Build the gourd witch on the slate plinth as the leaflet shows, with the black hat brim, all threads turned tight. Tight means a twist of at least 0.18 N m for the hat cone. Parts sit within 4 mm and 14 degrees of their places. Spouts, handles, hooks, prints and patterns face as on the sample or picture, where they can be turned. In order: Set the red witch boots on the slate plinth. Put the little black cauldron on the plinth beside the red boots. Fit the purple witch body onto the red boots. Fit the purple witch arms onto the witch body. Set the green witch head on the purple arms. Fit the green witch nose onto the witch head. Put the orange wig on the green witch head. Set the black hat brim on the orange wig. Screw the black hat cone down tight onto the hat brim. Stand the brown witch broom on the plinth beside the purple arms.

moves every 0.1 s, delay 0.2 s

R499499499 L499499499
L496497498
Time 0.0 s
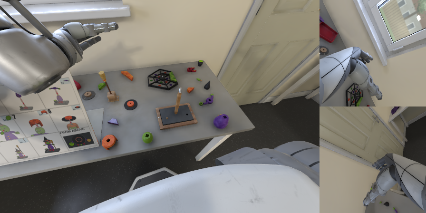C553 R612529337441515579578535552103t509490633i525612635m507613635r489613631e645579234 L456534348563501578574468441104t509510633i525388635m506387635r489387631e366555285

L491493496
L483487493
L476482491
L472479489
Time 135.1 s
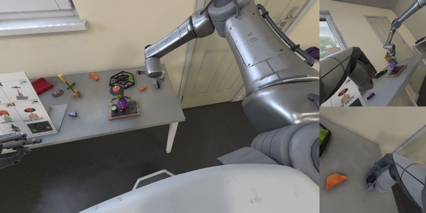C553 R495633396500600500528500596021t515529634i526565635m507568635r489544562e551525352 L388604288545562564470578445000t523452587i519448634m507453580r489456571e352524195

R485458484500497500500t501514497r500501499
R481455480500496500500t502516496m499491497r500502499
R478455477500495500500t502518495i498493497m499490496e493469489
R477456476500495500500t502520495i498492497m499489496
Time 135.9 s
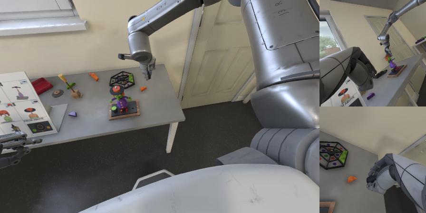C553 R479600380500600500517500599021t515529634i526565635m506568636r489547560e548503344 L388604288545562564470578445000t523452587i519448634m507453580r489456571e352524195

R468469468500495500500t502520494
R466475465500495500500t501514497i499494498m500491497
R464484463499495500500t501514496i499493498
R463492462499495500500t501514497i499494498e464493489
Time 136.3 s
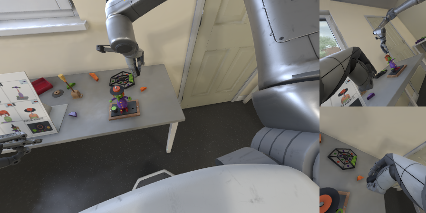C553 R466587368500600501510499600021t515529634i526566635m506568636r489547560e540495340 L388604288545562564470578445000t523452587i519448634m507453580r489456571e352524195

R465498465500496500500t501515496i499493498
R470502469500496501500t501517496i498492498m500490496
R478506477500497501500t502519494i498491497m500489495
R488508486t502520494
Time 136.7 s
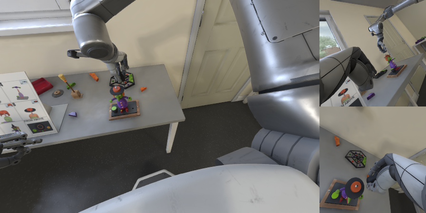C553 R452586354500600500504500600021t515529634i526565635m507568636r489547560e527493336 L388604288545562564470578445000t523452587i519448634m507453580r489456571e352524195

R495508492500499500500t501514497i499494498m500492497
R498505496t501514496
Rt501514496
Rt501515496
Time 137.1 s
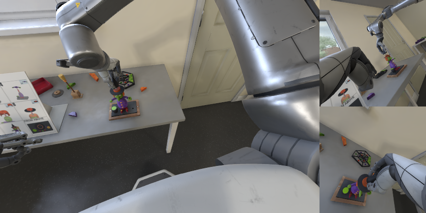C553 R448589349501600500502500600021t515529634i525565635m507568636r489547560e521495335 L388604288545562564470578445000t523452587i519448634m507453580r489456571e352524195

Rt501515497m499492497
Rt501515497
Rt501515497
R501500500t501515496
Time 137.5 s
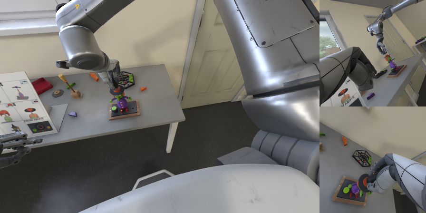C553 R447589349500600500502500600021t515529634i526565635m507568636r489547560e521495335 L388604288545562564470578445000t523452587i519448634m507453580r489456571e352524195

R500503501502500499500t501515496
R500505501t501515496
R500507500502500499500t501515496
R501506500t501515496
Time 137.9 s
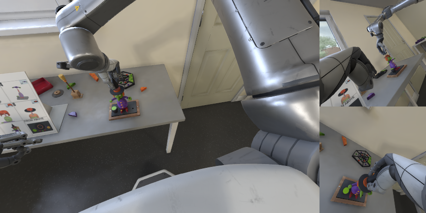C553 R447591350501600502502498600021t515529634i526565635m506568636r489547560e520496335 L388604288545562564470578445000t523452587i519448634m507453580r489456571e352524195

R502503499t501515496
R502500499t501515496
Rt501514496
Rt501514496
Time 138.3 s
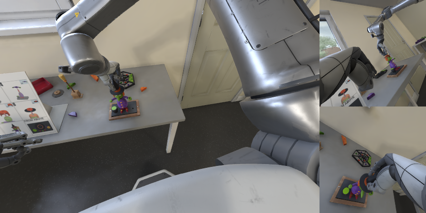C553 R447592350502600503502497600021t515529634i526565635m506568636r489547560e519496335 L388604288545562564470578445000t523452587i519448634m507453580r489456571e352524195

Rt501515496m500491496e496498497
Rt501514496e493491491
Rt501515496e490487486
R501500500499500500500t501515496m500492497e493489489
R501499500497500501500t501514496e500496497
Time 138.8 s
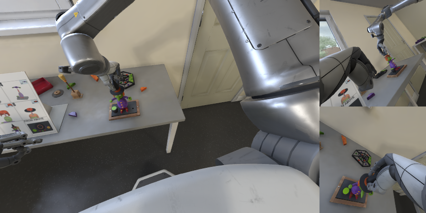C553 R447592350502600503502497600021t515529634i526565635m507568636r489547560e517493332 L388604288545562564470578445000t523452587i519448634m507453580r489456571e352524195

R502499501497505502500t501514496
R502499501499514502500t501515496
R502499500500528500500t501515496
R502499500500544500500t501516496
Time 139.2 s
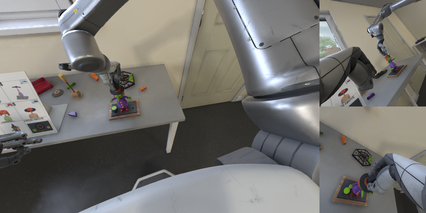C553 R447592350500600500510500599021t515528634i525565635m507568635r489547560e516492330 L388604288545562564470578445000t523452587i519448634m507453580r489456571e352524195

R502500500500554500500t501518495i499494498m500491496
R502500501500558500500t501520495i499493498m499490496
R503500501500558499500t502521494i499492497m499489496e471529499
R503499500500558500500t502521494
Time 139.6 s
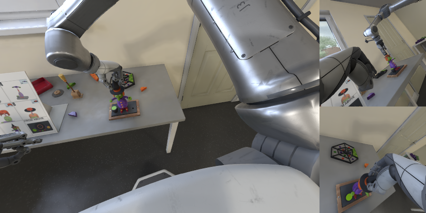C553 R448592351500600500572500570021t515529634i526565635m507568635r489547560e504499329 L388604288545562564470578445000t523452587i519448634m507453580r489456571e352524196

R503500500500559500500t502521494
R503500500500559500500t501521494i498493498
R503500500500558500500t501521494
R503500499500558500500t501520494
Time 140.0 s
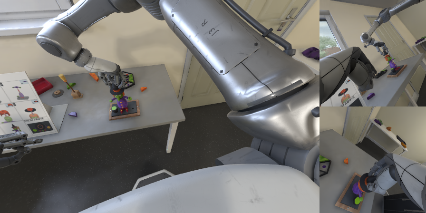C553 R448593351500600500600500495020t515529634i526564635m506568636r489547560e498512331 L388604288545562564470578445000t523452587i519448634m507453580r489456571e352524195

R503500499500559500500t501520494e516523518
R503500499500559501500t501520494
R503500499500559501500t501520494i499492497
R503500499499559501500t501520494
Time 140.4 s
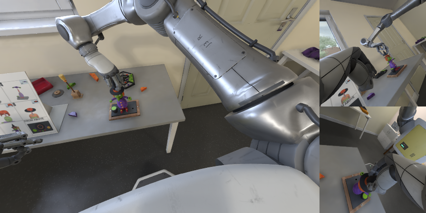C553 R449593350501600500564500423020t515530634i525565635m506568636r489547560e505520338 L388604288545562564470578445000t523452587i519448634m507453580r489456571e352525195

R503500499499560501500t501520494
R502500499500560501500t501520494
R502499499500559501500t501520494
R501499499500559501500t501520494
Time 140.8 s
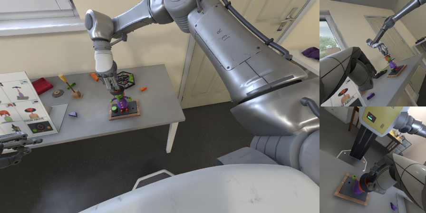C553 R449593349501600500497500400020t515530634i526565635m506568636r489547560e518520345 L388604288545562564470578445000t523452587i519448634m507453580r489456571e352525195

R501500500500559501500t501520494e547475499
R500500500501559501500t501520494
R500499500501559501500t501520494
R500499499501560501500t501520494
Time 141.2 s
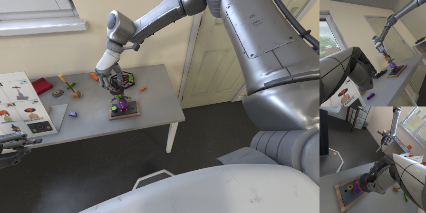C553 R448593349501600499419501442020t515530634i526565635m506568636r489547560e542507346 L388604288545562564470578445000t523452587i519448634m507453580r489456571e352524195

R500500499501559501500t501520494
R500499499501559500500t501520494
R499499500501559500500t501520494
R500499501501559500500t501520494e439456444
